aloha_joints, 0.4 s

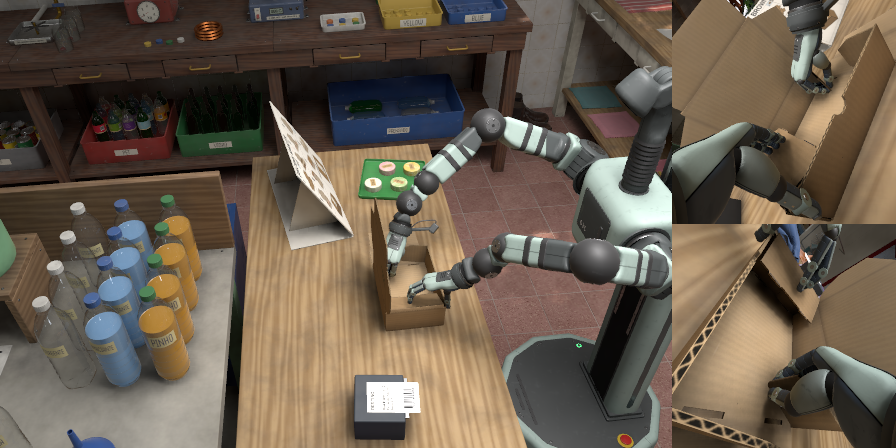R joints 118 13 29 75 0 -21 -68, 625 -75 835, 14 -5 -99, 48 88 3, 0, tips 13 33 103, 18 43 104, 3 42 104, -10 42 101. L joints 129 24 47 111 36 19 -28, 553 86 887, 19 0 -98, -93 32 -18, 81, tips 12 8 104, 18 -86 105, 3 -87 105, -11 -87 102. Torso joints 617. Base. Camera 831 1120 2069, -4 -75 -65, -99 9 -5
[2.252, 0.419, 0.822, 1.938, 0.634, 0.333, -0.486, 1.00, 0.012, 0.008, 0.104, 0.018, -0.086, 0.105, 0.003, -0.087, 0.105, -0.011, -0.087, 0.102, 2.055, 0.224, 0.498, 1.317, -0.003, -0.371, -1.187, 0.00, 0.013, 0.033, 0.103, 0.018, 0.043, 0.104, 0.003, 0.042, 0.104, -0.010, 0.042, 0.101, 0.617, 0.000, 0.000, 0.000]

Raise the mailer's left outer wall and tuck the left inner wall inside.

[2.233, 0.388, 0.818, 1.867, 0.645, 0.229, -0.520, 0.90, 0.013, -0.001, 0.106, 0.018, -0.083, 0.106, 0.003, -0.084, 0.105, -0.011, -0.081, 0.102, 2.014, 0.218, 0.489, 1.297, -0.004, -0.371, -1.197, 0.00, 0.016, 0.053, 0.094, 0.017, 0.033, 0.099, 0.004, 0.038, 0.102, -0.010, 0.041, 0.100, 0.616, 0.000, 0.000, 0.000]
